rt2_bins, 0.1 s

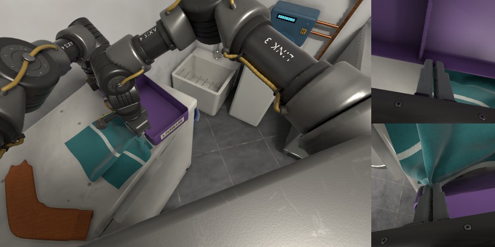R 464 22 938, 0 1 -100, 90 43 0, 2. L 677 98 930, 0 0 -100, -91 -41 0, 4. Base. Camera 115 -24 1489, 51 -18 -84, -34 -94 0

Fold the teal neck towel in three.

0 128 128 130 128 128 128 255 128 128 128 128 128 128 238 128 128 128
